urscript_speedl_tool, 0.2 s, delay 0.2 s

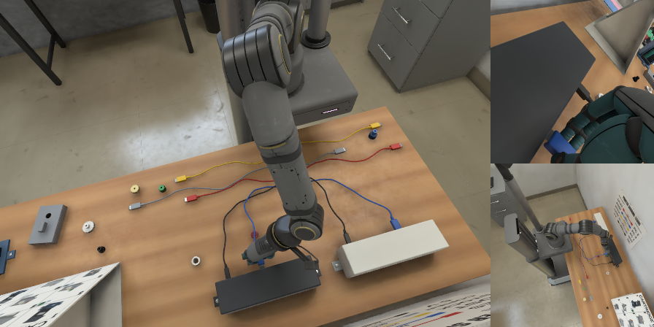R -22 722 126, 0 100 1, -97 0 -25, 12, tips 12 28 104, 17 52 105, 3 53 105. Base. Camera 769, -7 87 49, 100 8 0

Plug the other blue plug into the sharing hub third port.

speedl(in_tool([0.007, -0.009, -0.009, 0.00, 0.00, 0.00]), a=5)
rq_move(255)
set_thumb([0.000, 0.000, 0.000])
set_index([0.000, 0.000, 0.000])
set_middle([0.000, 0.000, 0.000])
set_base([0.000, 0.000, 0.00])
